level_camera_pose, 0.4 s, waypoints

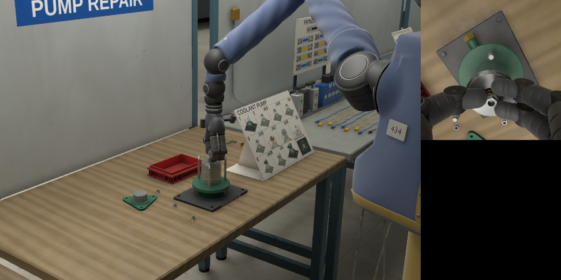R 16 737 1961, -1 100 0, 33 0 -94, 6, tips 0 -16 158, 15 10 159, -15 15 160. Base. Camera 883, 0 32 95, 100 -1 0
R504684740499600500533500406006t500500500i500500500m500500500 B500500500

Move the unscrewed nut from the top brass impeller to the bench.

R504684741499600500550500413000t500506497i500497498m500493497
